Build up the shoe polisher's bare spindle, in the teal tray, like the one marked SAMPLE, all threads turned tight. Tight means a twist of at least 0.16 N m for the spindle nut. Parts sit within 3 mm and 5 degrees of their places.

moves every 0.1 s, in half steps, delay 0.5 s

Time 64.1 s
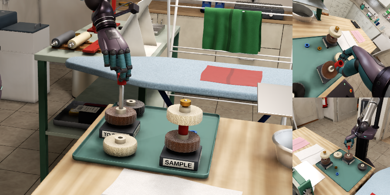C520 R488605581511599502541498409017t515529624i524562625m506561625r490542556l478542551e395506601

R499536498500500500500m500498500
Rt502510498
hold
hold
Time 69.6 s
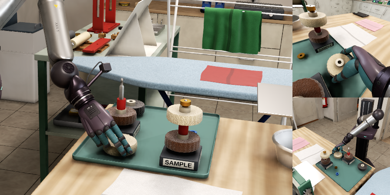C520 R489642549548585520539500408090t515492624i524600626m506595625r490541566l479539559e426537620

R499382496500486500500i500490502r500500497l500500498e416372422
R500362500500482500500e390356395
R498356507500480500500r500501497l500501498
R498360529500480500500
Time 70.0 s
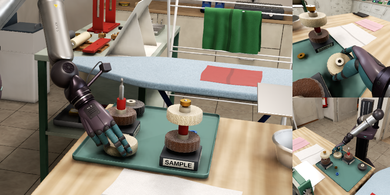C520 R489641549548585520539500408085t515497625i523599626m506596625r490541562l479540556e426536620

R495370551500478500500
R495390580500478500500r499501499l500501499
R493412603500478500500
R492430620500480500500
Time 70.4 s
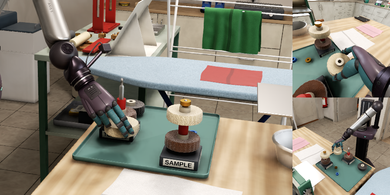C520 R490623550546585523545500411085t515496625i524599626m506595625r490541559l479540553e410513606

R494446624500480500500
R496470606502482499500
R497492580503486501500
R496504546
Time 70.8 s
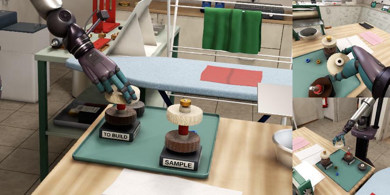C520 R489603558543586528555499416085t515496625i524599626m506595625r490542557l478541552e387500589

hold
R498500507500498500500
R498500501
hold
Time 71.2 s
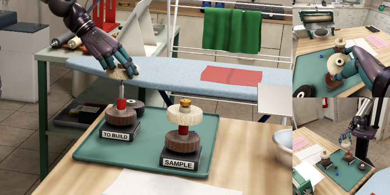C520 R488595575541586532562499422085t515496625i524599626m506595625r490542556l478542551e379499587

hold
hold
R497508499499500498500
R497520499
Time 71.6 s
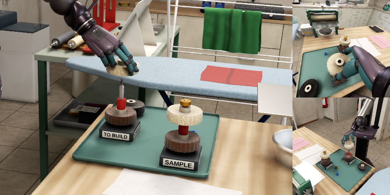C520 R488596581539586533565500424085t515496625i524599626m506595625r490542556l478542551e378499588

R497532499
R499540498
R499544498
R499546498
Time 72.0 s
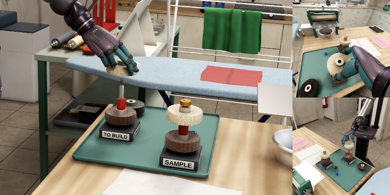C520 R488596581539586533565500424085t515496625i524599626m506595625r490542556l478542551e378500588

R499552498
R497556497t499523502r500501499
R499556496
R499548498e536540564
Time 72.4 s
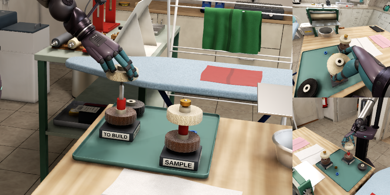C520 R488601581540586533565499424085t515496625i524599626m506595625r490542556l478542551e380501594

R499532498e523530547
Re513518529
Rt502523502
hold
